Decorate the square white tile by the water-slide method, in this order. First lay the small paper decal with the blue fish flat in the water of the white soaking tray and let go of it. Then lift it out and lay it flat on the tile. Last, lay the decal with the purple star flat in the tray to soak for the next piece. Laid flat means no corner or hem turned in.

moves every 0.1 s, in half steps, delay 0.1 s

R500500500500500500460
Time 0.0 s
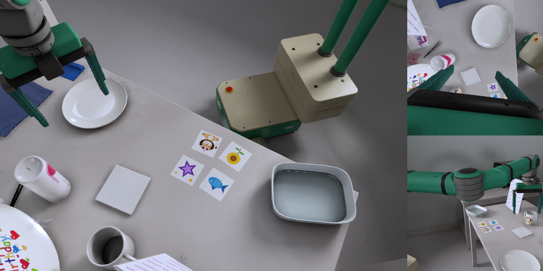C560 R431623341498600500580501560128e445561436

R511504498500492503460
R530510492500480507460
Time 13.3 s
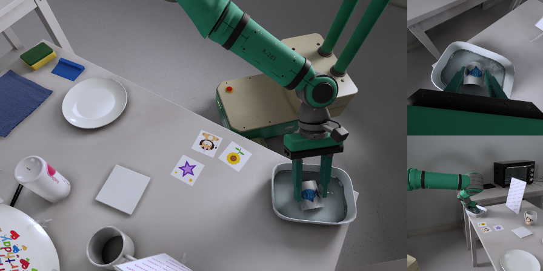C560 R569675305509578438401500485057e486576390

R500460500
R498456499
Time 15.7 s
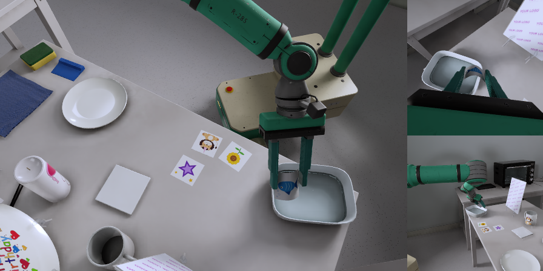C560 R547656307505578437400500491057e472559399

R419500504500512500500
R419500504500512500500
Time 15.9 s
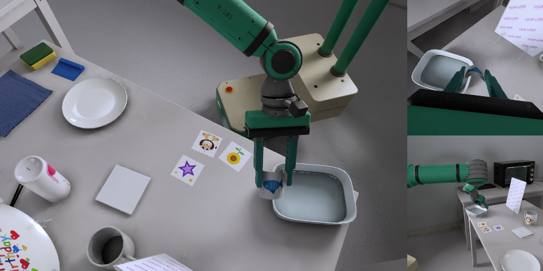C560 R538656307503578437400500495057e468558403

R421500506500512500500
R422498504499512502500
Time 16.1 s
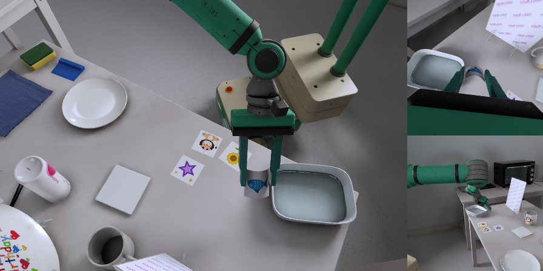C560 R530656308500578437400500500057e464557407

R416500505499514502500
R418500506500514500500
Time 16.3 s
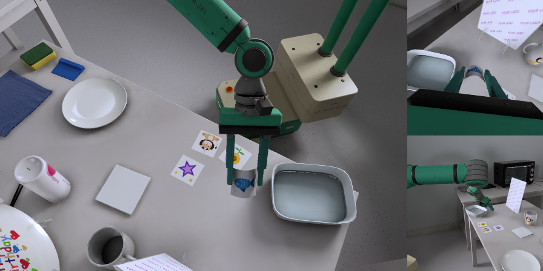C560 R522655308497577437400500504057e461557411

R415500507500514500500
R416498505500514500500
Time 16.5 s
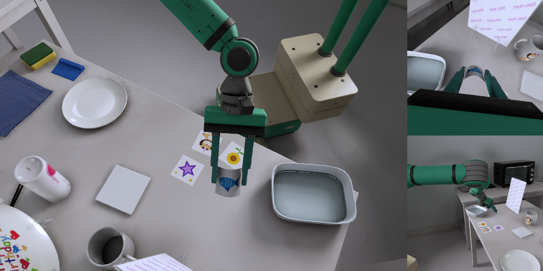C560 R512656309494577437400500510057e458556415

R416500505499514502500
R419500504499514502500e482492529
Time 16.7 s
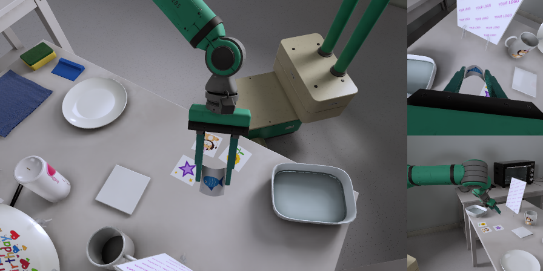C560 R501655310490577437401500516057e453556421

R421500506500512500500e483490527
R423500505500512500500e482492529
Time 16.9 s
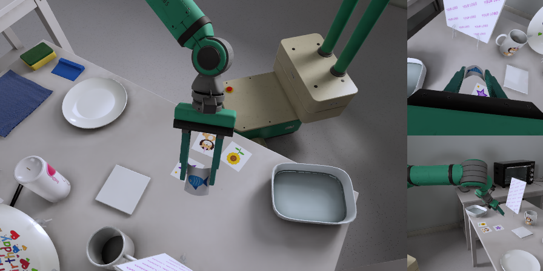C560 R494655310487577437402500520057e452555422

R421500506498512499500e483496527
R419498504499512502500e485496529
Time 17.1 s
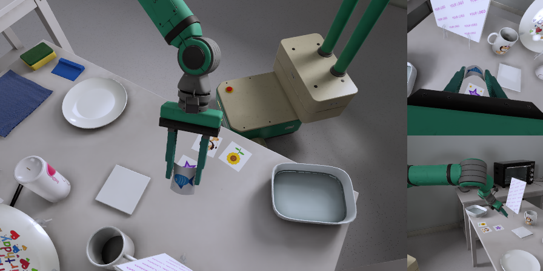C560 R483656311484577438403500525057e450554427

R418498506499512502500e486496527
R421500506500512500500
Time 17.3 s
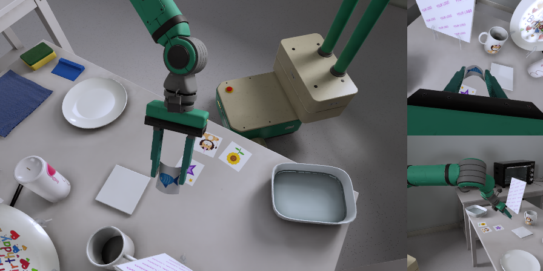C560 R477655311482577438404500528057e449554428

R418502506500510500500
R419502504500508500500
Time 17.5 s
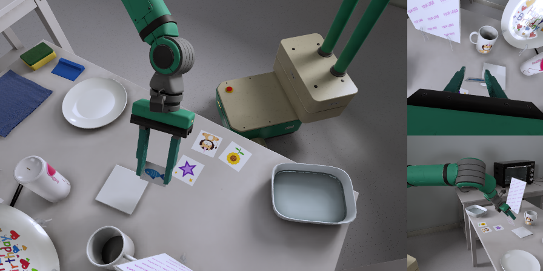C560 R466656312479577439406500533057e447553432

R419508507499508502500
R426514505499506502500
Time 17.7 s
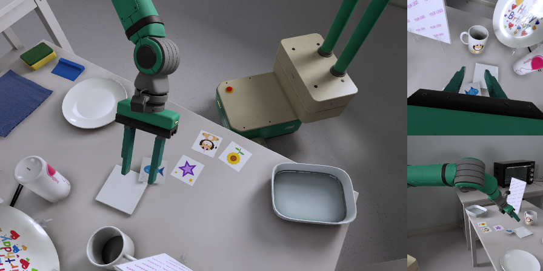C560 R459656312477577440406500535057e446553433

R436522504500504500500
R452524503
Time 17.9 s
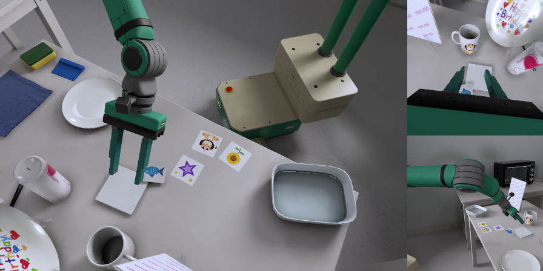C560 R450659313476576440407500537057e445555436

R474516502
R492506501
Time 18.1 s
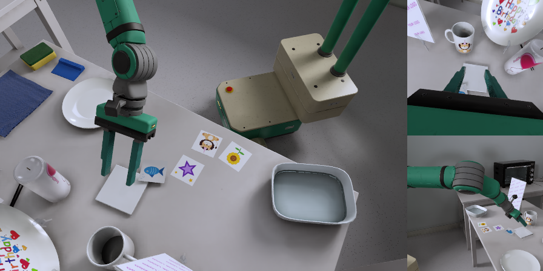C560 R446661313476576440407500537057e445556436

hold
hold
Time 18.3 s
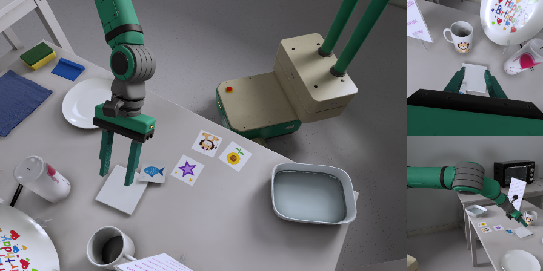C560 R446661313476576440407500537057e445556436

R520508514500494500473
R538516529500484500500
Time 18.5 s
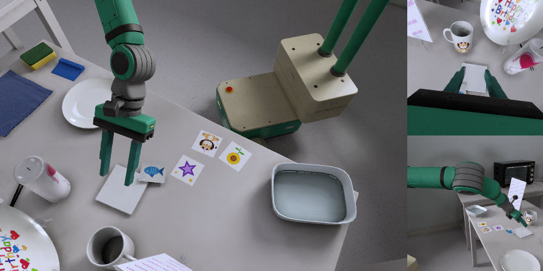C560 R448662314477577440407500536043e444556437

R550522540503474500500
R557526544503468500500
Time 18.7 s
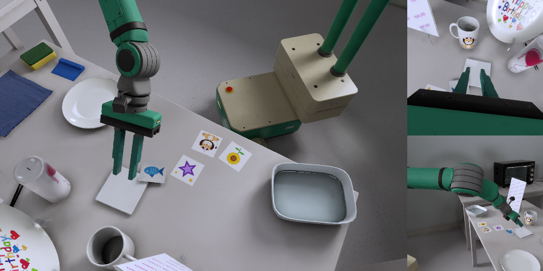C560 R452663317480577439405500530030e444557439

R558532546503470500500
R551536543504476498500
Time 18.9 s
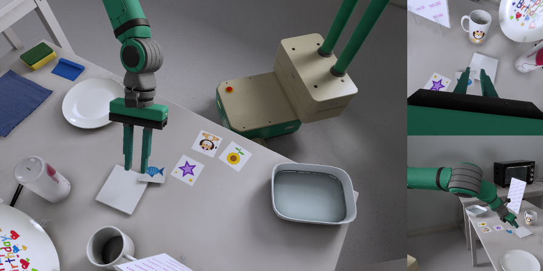C560 R460667324489577438401499516030e442557443

R540540530501486498500
R523542519
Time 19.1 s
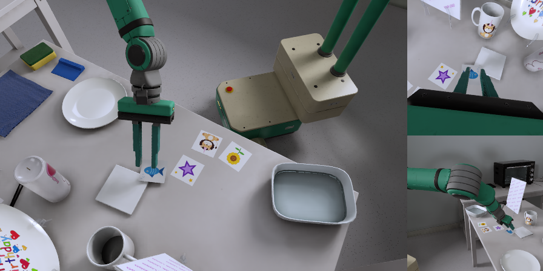C560 R464671327493578438400499510030e441559445

R510538510
R503528502
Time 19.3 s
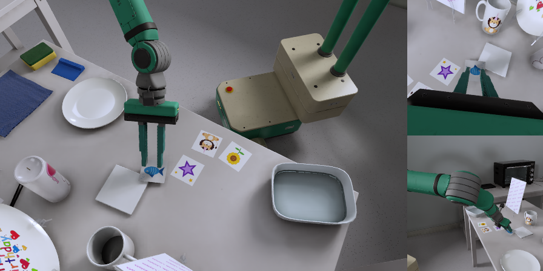C560 R465675328494578437400500510030e441562446

R502516501
R500506503
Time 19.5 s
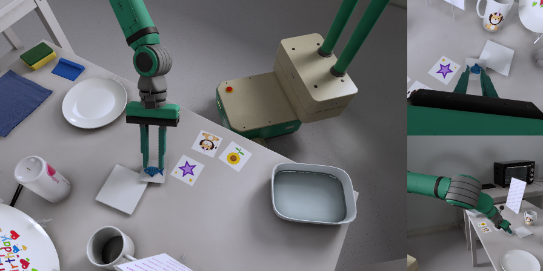C560 R466677328494578437400500510030e441566446

R499504509
R496504519
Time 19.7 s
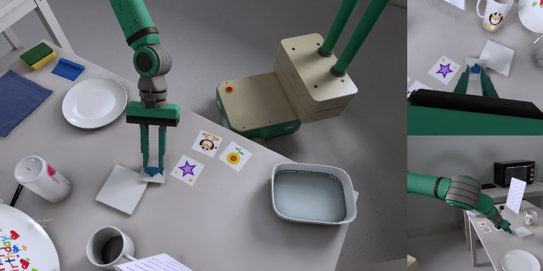C560 R466677328494577437400500510030e441566446

R493504524503500500500
R492504526
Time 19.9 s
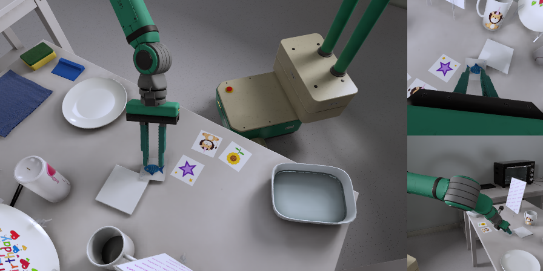C560 R465677331494577437400500510030e441566448

R493504524
R493504527
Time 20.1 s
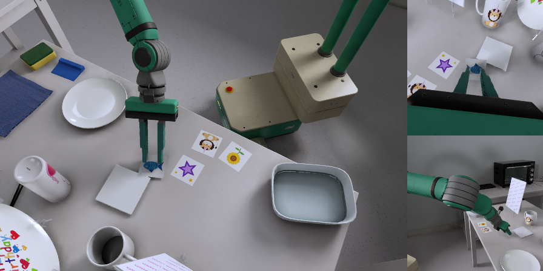C560 R464677333494578437400500510030e440565451

R492504526
R493502524
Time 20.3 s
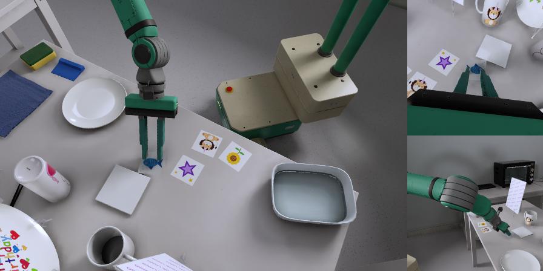C560 R464677335494578437400500510030e440565452

R497490515
R497474505500500500540
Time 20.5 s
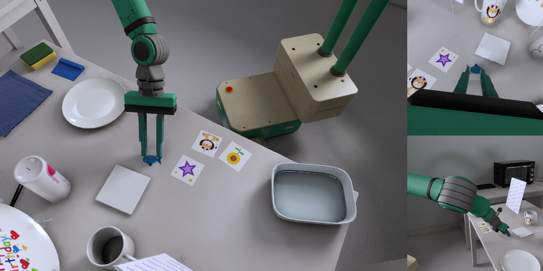C560 R463677338494578438400500510030e439564455

R496456495500500500540
R499450492500500500540
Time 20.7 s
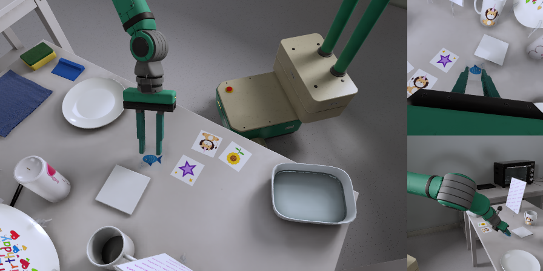C560 R463674338494578437400500510051e439562455

R501450488500500500512
R500460490
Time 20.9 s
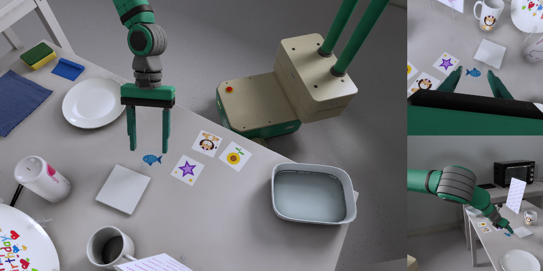C560 R463667336494578437400500510079e439555454

R500478493
hold
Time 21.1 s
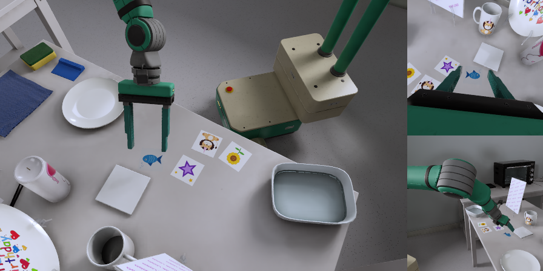C560 R463664336494578437400500510079e439552453

hold
hold
